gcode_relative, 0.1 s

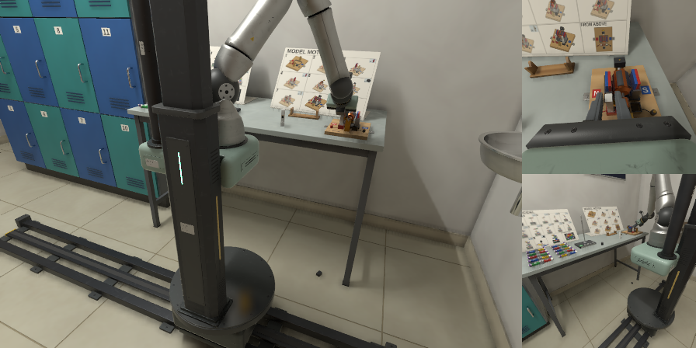R 493 -315 845, 81 1 -58, 1 -100 0, 21. Base. Camera -733 -447 1141, 83 33 -44, 38 -92 2

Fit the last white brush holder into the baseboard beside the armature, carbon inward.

G91 G1 X-0.1 Y0.0 Z10.5 A0.0 B0.0 C0.0 S27.0
